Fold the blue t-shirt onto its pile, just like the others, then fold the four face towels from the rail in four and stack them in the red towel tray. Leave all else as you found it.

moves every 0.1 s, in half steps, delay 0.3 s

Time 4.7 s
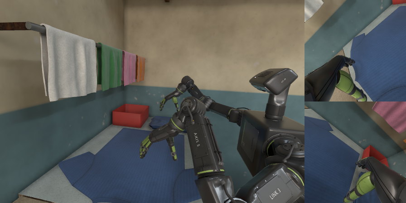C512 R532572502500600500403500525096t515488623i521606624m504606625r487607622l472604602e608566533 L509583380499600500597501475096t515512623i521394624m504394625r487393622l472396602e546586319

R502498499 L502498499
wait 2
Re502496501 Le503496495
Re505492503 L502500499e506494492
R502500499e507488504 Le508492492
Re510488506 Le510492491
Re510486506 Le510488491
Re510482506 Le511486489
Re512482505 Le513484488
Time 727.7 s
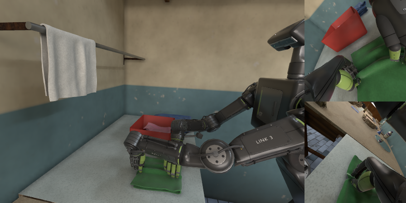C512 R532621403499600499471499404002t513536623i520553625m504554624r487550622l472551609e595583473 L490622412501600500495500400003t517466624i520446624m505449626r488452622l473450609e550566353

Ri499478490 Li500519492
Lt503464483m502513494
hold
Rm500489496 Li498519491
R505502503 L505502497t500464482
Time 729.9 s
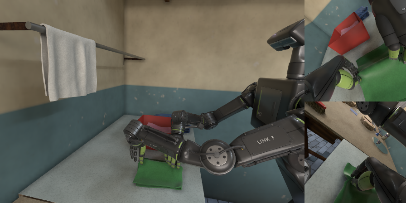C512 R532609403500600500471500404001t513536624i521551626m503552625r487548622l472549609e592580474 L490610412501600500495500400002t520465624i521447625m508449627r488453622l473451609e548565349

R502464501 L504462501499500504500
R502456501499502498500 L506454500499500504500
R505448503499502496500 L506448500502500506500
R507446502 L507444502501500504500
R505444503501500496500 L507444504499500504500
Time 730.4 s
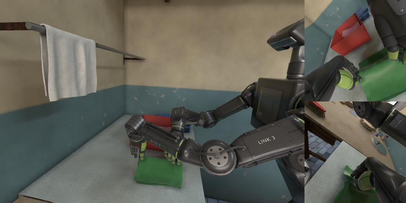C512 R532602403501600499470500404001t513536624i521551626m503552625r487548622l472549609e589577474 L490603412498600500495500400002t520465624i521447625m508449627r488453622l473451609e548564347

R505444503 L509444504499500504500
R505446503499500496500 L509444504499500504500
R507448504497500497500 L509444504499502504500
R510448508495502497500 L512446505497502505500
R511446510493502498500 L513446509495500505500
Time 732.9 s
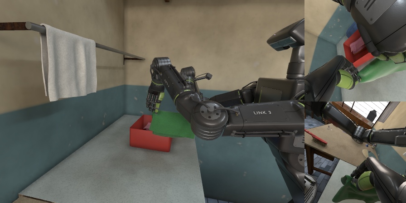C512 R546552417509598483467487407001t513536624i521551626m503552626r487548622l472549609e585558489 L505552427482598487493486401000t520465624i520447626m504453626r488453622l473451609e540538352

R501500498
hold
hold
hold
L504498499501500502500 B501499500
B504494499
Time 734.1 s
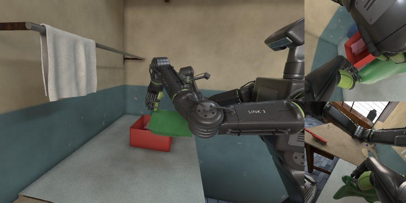C512 R542552429508598483466487407001t513536624i521551626m503552626r487548622l472549609e582559502 L501552439481597488491486401000t520465624i520447626m504453626r488453622l473451609e535538366

B537450489
B535451489
B533455490
B529461492
B523469493
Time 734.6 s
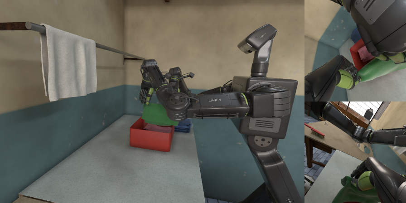C512 R532552462508598482462486408001t513536624i521551626m503552626r487548622l472549609e574559535 L492553474481597488488486402000t520465624i520447626m504453626r488453622l473451609e522538401

B516478495
B509489498
hold
hold
hold
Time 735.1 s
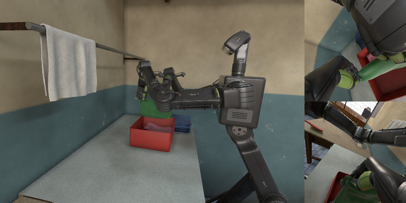C512 R526552486508598481460486409001t513536624i521551626m503552626r487548622l472549609e570558554 L486553499480597488485485402000t520465624i520447626m504453626r488453622l473451609e515538420

hold
hold
hold
hold
hold
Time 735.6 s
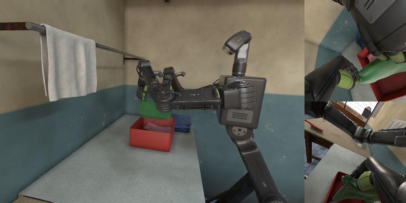C512 R526552484507598482460487409001t513536624i521551626m503552626r487548622l472549609e571559554 L486552497480597489485486402000t520465624i520447626m504453626r488453622l473451609e515538421

hold
hold
hold
hold
hold
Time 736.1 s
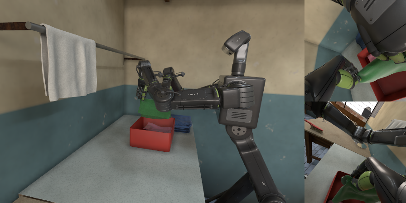C512 R526552485507598482460486409001t513536624i521551626m503552626r487548622l472549609e571559554 L486552497480597489485486402000t520465624i520447626m504453626r488453622l473451609e515538421

hold
hold
hold
hold
hold
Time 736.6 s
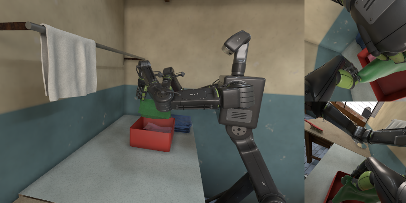C512 R526552485508598482460486409001t513536624i521551626m503552626r487548622l472549609e571559554 L486552498480597489485486402000t520465624i520447626m504453626r488453622l473451609e515538421

hold
hold
hold
hold
hold
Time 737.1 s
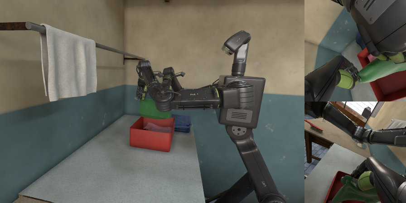C512 R526552485507598482460486409001t513536624i521551626m503552626r487548622l472549609e571559554 L486552498480597489485486402000t520465624i520447626m504453626r488453622l473451609e515538421

hold
hold
hold
hold
hold
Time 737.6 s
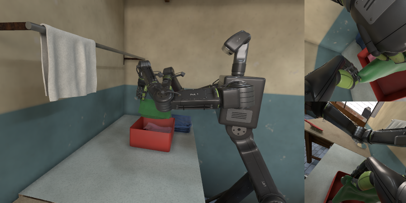C512 R526552485507598482460486409001t513536624i521551626m503552626r487548622l472549609e571559554 L486552497480597489485486402000t520465624i520447626m504453626r488453622l473451609e515538421

hold
hold
hold
hold
hold
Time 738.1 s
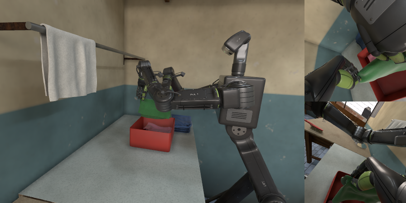C512 R526552485507598482460486409001t513536624i521551626m503552626r487548622l472549609e571559554 L486552497480597489485486402000t520465624i520447626m504453626r488453622l473451609e515538421

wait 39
Lt500463481
hold
hold
Li499522490
hold
hold
Lt500462481
hold
hold
hold
hold
R502504499498500501500 L504502499498500501500
R504510499496500501500 L504510499497500503500
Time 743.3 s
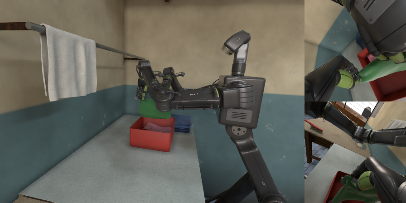C512 R526552485507598482460486409001t513536624i521551626m503552626r487548622l472549609e571559554 L486552497480597489485486402000t520465625i521447626m504453626r488453622l473451609e515538421

R504518499495502503500 L504518499495502505500
R504522499493502504500 L505522497493502506500
R504528499493500504500 L505528497493502506500
R504532499493500504500 L506532498491502506500
R502534499491502505500 L506532498491502506500
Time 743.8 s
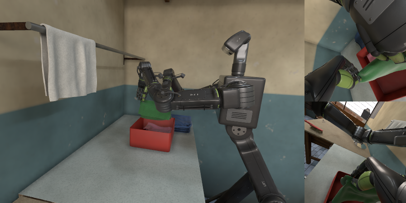C512 R526556485506598479460483410001t513536624i521551626m503552626r487548622l472549609e574563554 L486556497478597486485483403000t520465625i521447626m504453626r488453622l473451609e516540421

R502534499491502505500 L506532498491502506500
R504534501491500505500 L504534499491502505500
R504534501491500505500 L502532501492500502500
R502534501493500504500 L502532501492500502500
R503534503493500504500 L503534503492500502500
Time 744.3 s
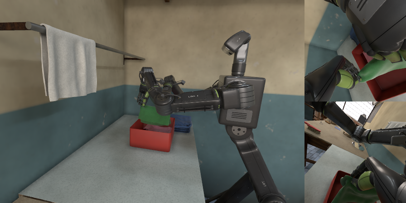C512 R526565485502596471460474412000t513536624i521551626m503552626r487548622l472549609e581572555 L487565497472594479485474405000t521465625i521447626m504453625r488453622l473451609e516543421

R503532503493500504500 L503534503492500502500
R505530505495500503500 L503530505494500502500
R507530511 L507528511
R509528516 L508528514
R509524518 L509524518
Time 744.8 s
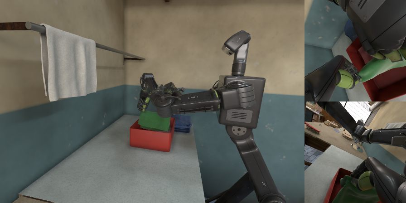C512 R527574486499593464461466414000t513536624i521551626m502552626r487548622l472549609e589579555 L487574498471591472485467407000t521465625i521448626m504454625r488453622l473451609e518546423

R508520521501500498500 L510518522
R509516525503500497500 L511514524
R509512527506500498500 L511514526
R511510526 L511510526502500499500
R511508524504500499500 L511506524
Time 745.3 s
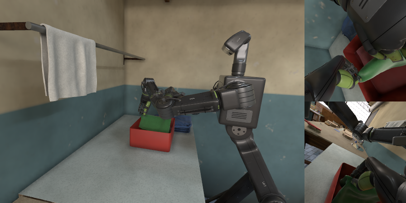C512 R528581491499593464461467414000t513536624i521551626m502552626r487548622l472549609e595581558 L489581503471591471485466407000t521465625i521448626m504454625r488453622l473451609e519549428

R507504519503500497500 L507504519
R506500513 L506500513502500501500
L503498505
R502498499
hold
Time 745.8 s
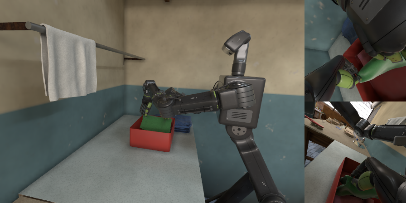C512 R530584498501595467461470413000t513536624i521551626m503552626r487548622l472549609e599580561 L491584510471592472485467407000t521465625i521448626m504454625r488453622l473451609e521549433

hold
hold
hold
L501498496
hold
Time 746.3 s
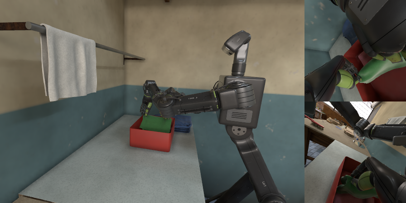C512 R531584499501595468461470413000t513536624i521551626m503552626r487548622l472549609e599580561 L491584511471592473485468407000t521465625i521448626m504454625r488453622l473451609e521549433

hold
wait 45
R504500501502500499500 L502500501
R506504507504500499500 L504502507502500499500
R507506512506500498500 L507506512504500499500
R507508517507500496500 L509510516506500498500
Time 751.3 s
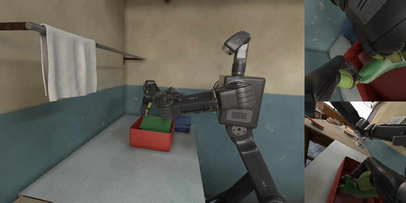C512 R531584499501595468461471413000t513536624i521551626m503552626r487548622l472549609e599580561 L491585511471592473485468407000t521465625i521448626m504454625r488453622l473451609e521549433

R507512519509500495500 L510512520506500498500
R509514518509502495500 L510512520506500498500
R509514518509500495500 L510514520508500500500e502500508
R509514518511500495500 L510514520508500500500e499492502
R507516517512500497500 L507514517508500500500e497488503
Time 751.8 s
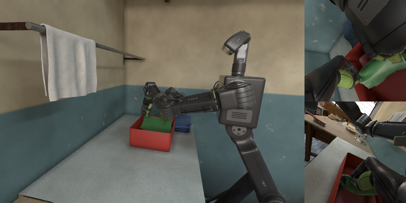C512 R532588504504597475459478411000t513536624i521551626m503552626r487548622l472549609e601578564 L493588517472593477484472405000t521465625i521447626m504454625r488453622l473451609e523551436

R507516517512500497500 L507514517508500498500e500492500
R509516516511500495500 L508516514510500497500e502506501
R508516514511500495500t507538481 L508516514512500499500e504514499
R506518515511500495500 L507516512514500498500
R506518513511500495500 L507518511514500498500
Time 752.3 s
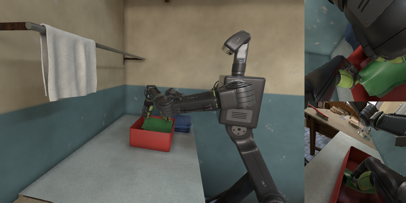C512 R534593510508598484459489409000t513536624i521551626m503552626r487548622l472549609e602577566 L495593523473595484484479403000t521465625i521447626m504453625r488453622l473451609e523550436

R505516511511500495500 L505518511512500499500
R505514509509500495500 L505514509510500499500
R503510505508500498500 L504510507508500498500
R503508503506500498500 L503508503506500498500
hold
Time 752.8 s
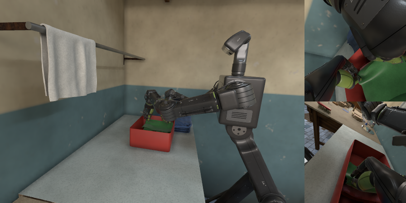C512 R536598514512599494459499409000t513536624i521551626m503552626r487548622l472549609e602575567 L496598527475597495484490402000t521464625i521447626m504453625r488453622l473451609e524555435

hold
hold
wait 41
R502502499 L504502499
R502504501 L504504501
R503506503 L502506501
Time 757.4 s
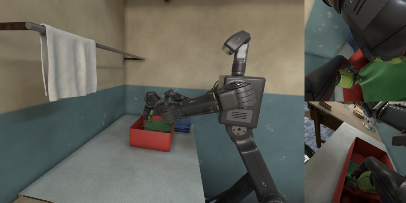C512 R536599515513599496459502409000t513536624i521551626m503552626r487548622l472549609e602575567 L496599528475597497484493402000t521464625i521447626m504453626r488453622l473451609e525556435

R503506503 L502504501
L504502499
hold
hold
hold
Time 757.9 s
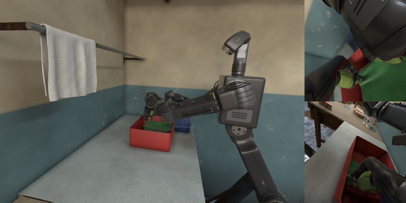C512 R536601516513599496459502409000t513536624i521551626m503552626r487548622l472549609e603576567 L497601529475597497484493402000t521464625i521447626m504453626r488453622l473451609e525557435

L501498498t500463482
Rt506533485i498481491m502491495r500501500l500502500 L499498498501500502500t499468485i499519492m501507495r500498500l499498500
Rt504515494i499496497m501502498r499510501l499509501 L499498498t496486494i500504497m500494499r499489501l499493501
Rt502495499i500512500m501512499r500515500l499520501 Lt495505499i501487500m499484500r500484501l499482501
Rt502489500i500515500m501512499r500517500l500516500 Lt494511500i502486499m499481500r500483500l501485500
Rt502486501i500516499m501514500r501511499l501508499 L501498498502498499500t494513501i501488499m500485500l501488499
Rt501491501i500509499m500508501r500507499l501505499 Lt497510500m500492500r500494499l501493499
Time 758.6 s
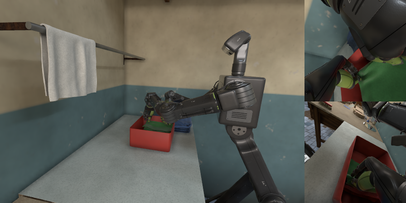C512 R536601516513599496459502409005t513537624i521556626m503557625r487557622l471559610e603576567 L496601529475597497483493402005t520464624i520442626m504445625r487443623l471443610e525557435

Rt500497500i500502499m500503500 Lt499503500i500499500m500498500
Rt500501500i500499500m500499500
Rm500499500 Lt501499500r500499500
hold
hold
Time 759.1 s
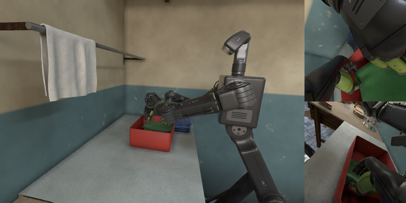C512 R536601516513599496459502409028t515525624i521569625m504568625r487569621l472571609e603576567 L496601529475597498484493401029t515475624i521431625m504431625r487431622l473429609e525557435

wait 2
R501488498 L501486498
R502476499 L502474499
R502462499 L502462499498502501500
R502452499499500498500 L504452499
R503442495494500502500 L503442495496500501500e485454506
R502438491491500505500 L504438491492500502500e485446504
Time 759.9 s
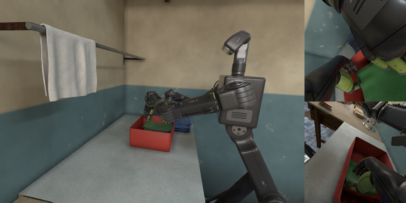C512 R536597517513599496459502409028t515525624i521569625m504568625r487569621l472571609e602574567 L496597529475597497484493402029t515475624i521431625m504432625r487431622l473429609e525555436

R503438487489500505500 L503438487490500503500e489450507
R502440483489500505500 L504440482490500501500
R500444477487500506500 L500442477490500501500
R499448471487500506500 L498446469490500501500
R497454466487500506500 L497454466490500503500
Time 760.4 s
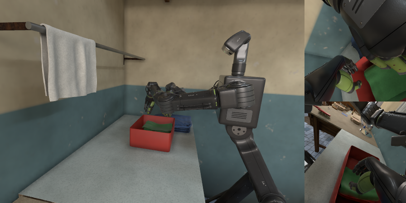C512 R536581514510599488459493409028t515525624i521569625m504568625r487569621l472571609e599571569 L497581527473596490484486402029t515475624i521431625m504432625r487431622l473429609e521543436

R498460463489500505500 L496460464490500503500
R498470469491500505500 L498470468492500500500
R498478476493500504500 L498478476494500500500
R500488485496500501500 L499488488
L503494495
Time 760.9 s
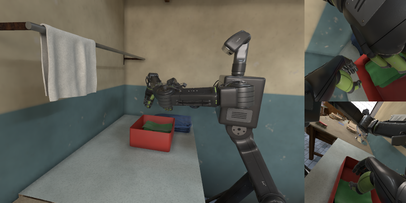C512 R535570506505597477460481411028t515525624i521569625m504568625r487569621l472571609e595570567 L496570518472594482484477404029t515475624i521431625m504432625r487431622l473429609e519536434

L503498497
hold
hold
hold
R499498496
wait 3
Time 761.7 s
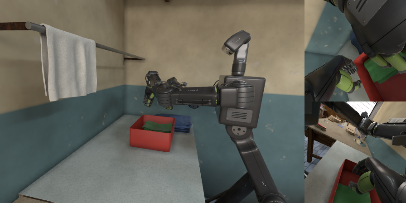C512 R535568504505597475460479411028t515525624i521569625m504568625r487569621l472571609e594570566 L495568517472594481484476404029t515475624i521431625m504432625r487431622l473429609e519535433

B500503502
B499512507
B497525513
R498498486 B495537520
B494547527
B493555531
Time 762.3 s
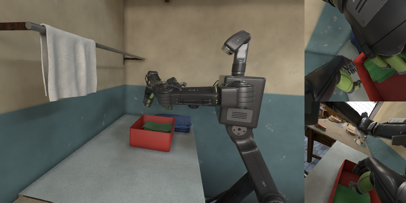C512 R534569501505597475461479410028t515525624i521569625m504568625r487569621l472571609e590570560 L494569514472594480485475404029t515475624i521431625m504432625r487431622l473429609e518535426

B492559533
B491560534
B491558533
B493553530
B494545526
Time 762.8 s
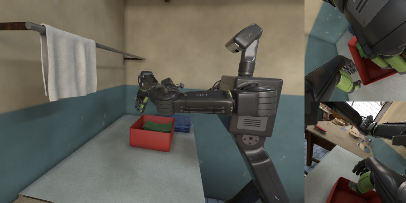C512 R523569461508597476471480407028t515525624i521569625m504568625r487569621l472571609e573570527 L483569469475594478496476403029t515475624i521431625m504432625r487431622l473429609e517535384

B495535520
B497524513
B499511506
hold
hold
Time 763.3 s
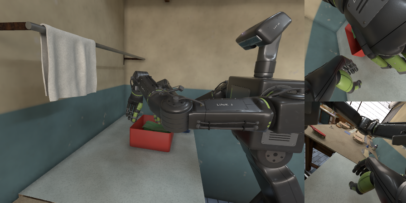C512 R519568427510597478480480404028t515525624i521569625m504568625r487569621l472571609e563570500 L478568430477594476505476403029t515475624i521431625m504432625r487431622l473429609e519535354

hold
hold
hold
hold
hold
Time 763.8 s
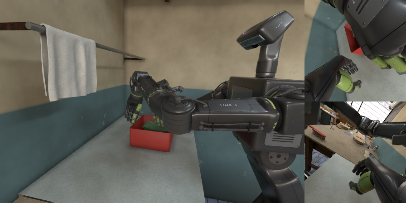C512 R519569427510597477481479404028t515525624i521569625m504568625r487569621l472571609e563570500 L478568431477594475506475403029t515475624i521431625m504432625r487431622l473429609e519535353

hold
hold
R498494499498504501500t500496500i500503500m500504500r500504500l500504500 L504494482506496498500t500504500i500496500m500496500r500496500l500496500
R493490498497508503500t500484500i500515500m500516500r501513501l500516500 L505490465512492499500t500516500i500484500m500484500r500488500l500484500
R489488497495514503500i500515500r501513501 L508488446516488498500t500515500r500487500
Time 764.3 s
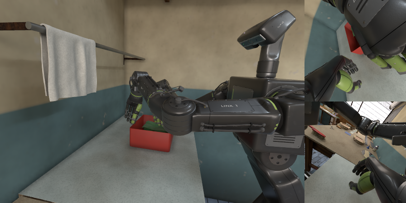C512 R519569426510597477481479404028t515525624i521569625m504568625r487569621l472571609e563570500 L478568430477594475506476403029t515475624i521431625m504432625r487431622l473429609e519535353

R485488498493518504500r500511500 L509486433520486497500r500489500
R481484497489520507500 L509484425526482495500
R477482498489522507500 L510480421529480494500
R476482496489524505500 L510480421529480494500
R476480494489524507500 L508480423528480497500
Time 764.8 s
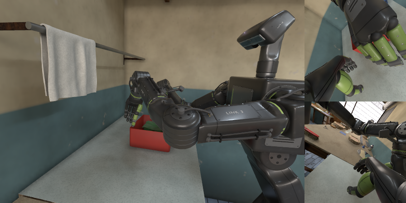C512 R515566426504596471470474408059t515510624i521584625m504584625r488584622l472587609e565571501 L479566418481597487515489402059t515490624i521416625m504416625r487417622l472413609e520542333

R475478492489524507500 L505478426528480497500
R475478490489524507500 L504478431529480494500
R475476490488522507500 L501478434529480494500e541516429
R473476491488522507500 L497478436528478495500
R473476491488524507500 L495476441528480497500
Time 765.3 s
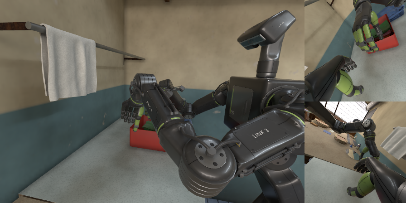C512 R507561424491592462453462420060t515509624i521584625m504584625r487585622l472587609e566573500 L481561398485598511534516407060t515491624i521416625m504416625r487415622l473413609e529550309

R472476489488522509500 L494476446527480501500
R472474487487522512500 L494474446527480509500
R471472483486522516500 L494472448526480514500
R470468479486520518500 L493470450525480516500
R467466478486520518500 L493468452525480516500
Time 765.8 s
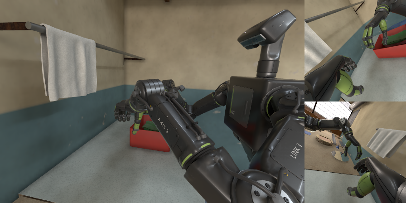C512 R499554421476586455441450437060t515509624i521584625m504584625r487585622l472587609e565576497 L480554383481592534551539423060t515491624i521416625m504416625r487415622l473413609e542554292

R467466476486520516500 L492466455525480516500
R466468474486520516500 L492466456525480516500
R467468476486520518500 L494468462525480516500
R468468480484520519500 L497470466525480516500
R471470483485520521500 L499472471524482519500
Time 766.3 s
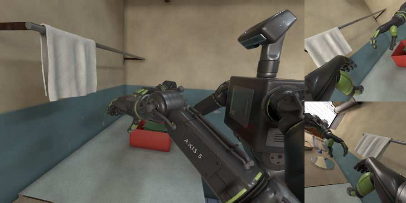C512 R488545415454574450439433457060t515509624i521584625m504584625r487585622l472587609e562580487 L477545370460577550555563446060t515491624i521416625m504416625r487415622l473413609e556557281

R473474484485518523500 L498474476522484521500
R476476486488514526500 L492476479519486524500
R474478488489512530500e509522462 L485478483516488529500
R475480490488512534500e509518471 L478480487515488531500
R477482490488512534500e511520464 L473480491515488531500
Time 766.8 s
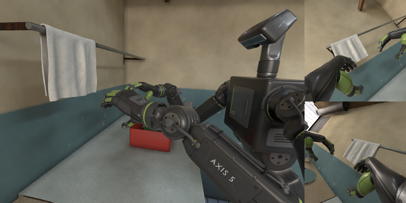C512 R478537409433556451448418477060t515509624i521584625m504584625r487585622l472587609e561587472 L474537361440556557549582471060t515491624i521416625m504416625r487415622l473413609e565564280

R478480489490512534500e512520451 L467482492515488531500
R479482491490510534500e512518443 L465482495515488531500
R481484493489510530500e510516445 L467484499512488528500
R484488496491510527500e507510450 L468486502511490524500
R489488497493506520500 L475488507510492520500
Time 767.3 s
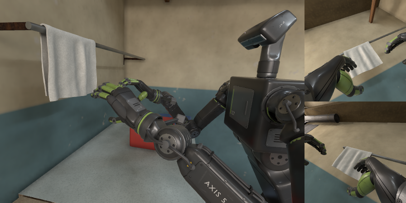C512 R470531406415528455474404490060t515509624i521584625m504584625r487585622l472587609e564592461 L466531358421527555525596488060t515491624i521416625m504416625r487415622l473413609e564579292

R492492500495504514500 L483492507506494515500
R498494501496504509500
hold
hold
hold
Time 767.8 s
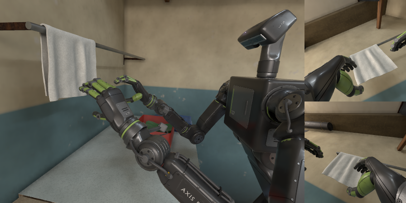C512 R466528405409508460493400498060t515509624i521584625m504584625r487585622l472587609e565594452 L458528358414507551507600497060t515491624i521416625m504416625r487415622l473413609e559584301

hold
R501498504
R502498506 L501498504
R502498508 L502498506
L503498505501500502500
